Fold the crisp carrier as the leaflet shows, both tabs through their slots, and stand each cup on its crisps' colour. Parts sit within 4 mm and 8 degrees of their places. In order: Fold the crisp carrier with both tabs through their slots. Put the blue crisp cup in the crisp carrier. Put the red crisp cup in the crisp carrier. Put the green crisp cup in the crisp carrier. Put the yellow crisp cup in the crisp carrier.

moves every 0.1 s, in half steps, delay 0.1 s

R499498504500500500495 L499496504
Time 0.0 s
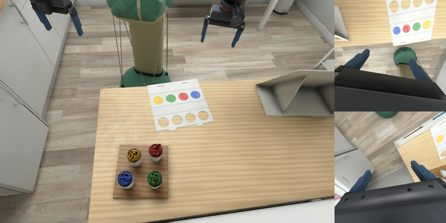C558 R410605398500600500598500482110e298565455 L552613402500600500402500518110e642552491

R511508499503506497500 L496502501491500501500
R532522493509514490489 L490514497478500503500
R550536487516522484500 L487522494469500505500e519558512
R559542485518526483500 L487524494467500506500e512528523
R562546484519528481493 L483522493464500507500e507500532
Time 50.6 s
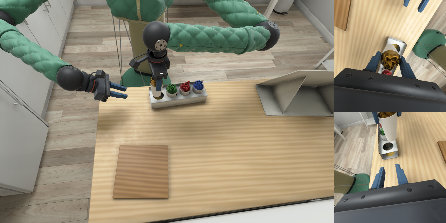C558 R461656370580557518522500403030e318623438 L495644375500600499472500596051e608614425

L502506520
hold
hold
hold
L497516501e495504496
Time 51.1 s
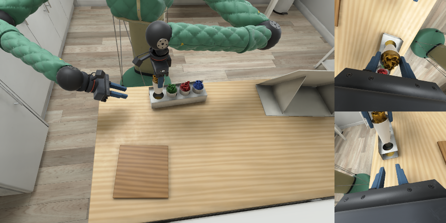C558 R461657370580557518522500403030e318623438 L495645378500600500472500596051e609615426

L497538501
L499554502
L499556502
L499550502
L497544501
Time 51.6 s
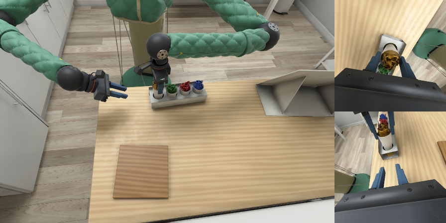C558 R461657370580557518522500403030e318623438 L495659378500600500472500596051e610619428

L497534503
L499526504
L499512502
L499502502
hold
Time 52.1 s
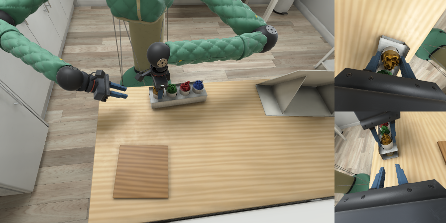C558 R461657370580557518522500403030e318623438 L495665378500600500472500596051e610621429

hold
L497498503500500500513
hold
hold
L499496502
L499484502
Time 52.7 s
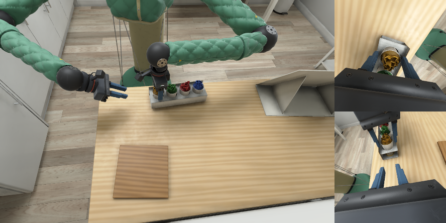C558 R461657370580557518522500403030e318623438 L495665378500600500472500596064e610621429

L499462502
L503434503
L509410505
L530402510
L560414515e537456529
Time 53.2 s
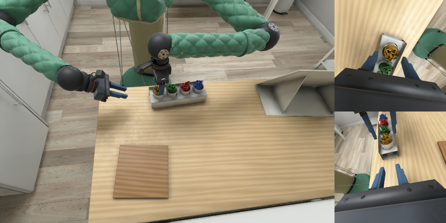C558 R461657370580557518522500403030e318623438 L497650378500600500472500596064e612615429

L580432519
L579446521
L565460519
L543470511
L522482505
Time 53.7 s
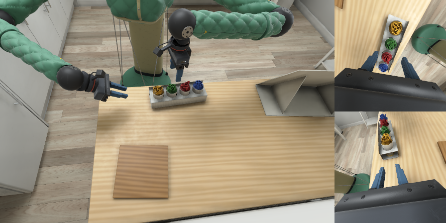C558 R461656370580557518522500403030e318623439 L515636382499600500472500596064e624606441

L508490502
hold
hold
hold
hold
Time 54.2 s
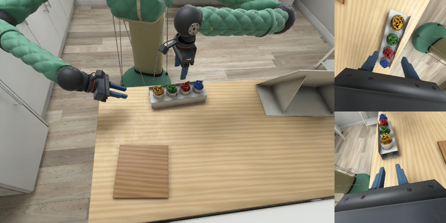C558 R461657370580557518522500403030e318623438 L517635383500600500472500596064e625606443

hold
hold
hold
hold
hold
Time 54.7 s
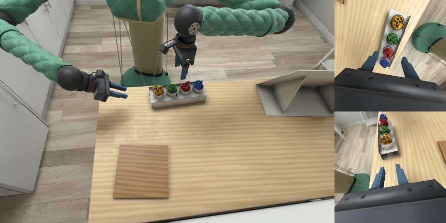C558 R461657370580557518522500403030e318623438 L517635383500600500472500596064e625606442

hold
hold
hold
hold
hold
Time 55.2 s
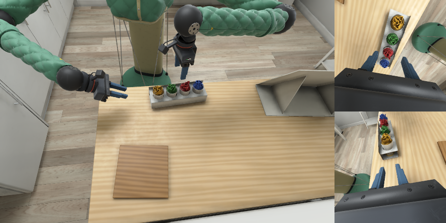C558 R461657370580557518522500403030e318623438 L517635383500600500472500596064e625606442

done
